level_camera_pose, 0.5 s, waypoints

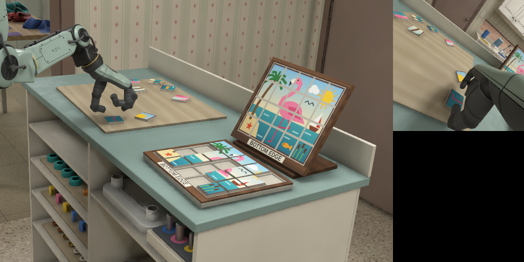R -214 574 1660, 0 100 0, 92 0 39, 30, tips 21 23 129, 22 90 130, 8 53 89, -14 49 80. Base. Camera 611, 2 35 94, 100 -7 0
R446643665500600500592500539030t500500500i500500500m500500500r500500500 B500500500

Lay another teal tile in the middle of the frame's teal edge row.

R446650665500600500592500539030r500500499
